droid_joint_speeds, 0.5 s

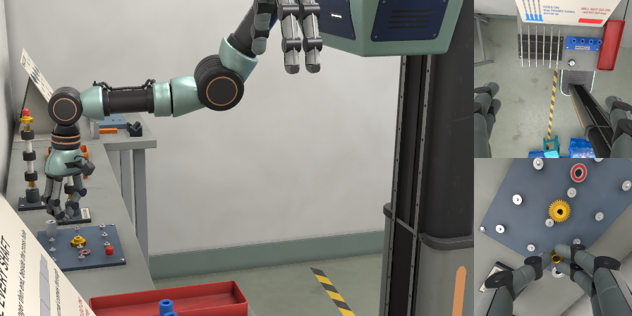R joints 23 14 65 12 -84 -45, 547 -363 915, 7 -2 -100, 77 63 4, 3, tips 0 -10 145, 12 10 146, -12 10 146. L joints 13 121 139 -59 77 -48, 315 327 1339, 0 0 -100, 0 -100 0, 126, tips 0 75 145, 12 -74 147, -12 -74 147. Torso joints 916. Base. Camera 574 1058 1436, -26 -92 -28, -96 27 0

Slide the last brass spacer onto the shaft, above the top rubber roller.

[-0.34, 0.37, 0.88, 0.27, -0.09, -0.07, 1.00, 0.000, -0.002, 0.002, 0.000, 0.000, 0.000, 0.000, 0.000, 0.000, -0.02, 0.02, -0.01, 0.01, -0.02, -0.02, 0.00, 0.000, 0.000, 0.000, 0.000, 0.000, 0.000, 0.000, 0.000, 0.000, 0.000, 0.000, 0.000, 0.000]
